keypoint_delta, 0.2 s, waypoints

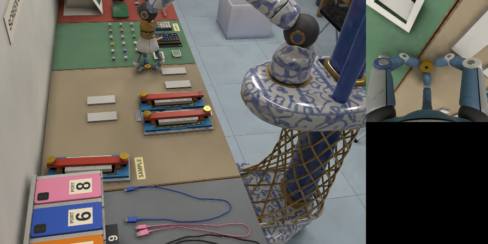R -88 887 1340, 0 100 0, 27 0 -96, 35, tips 0 -26 132, 22 13 133, -22 13 133. Base. Camera 892, 4 66 75, 100 -7 0

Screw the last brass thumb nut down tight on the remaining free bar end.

R500504500501500496499501504t500501499i500500500m501500499 B500500500
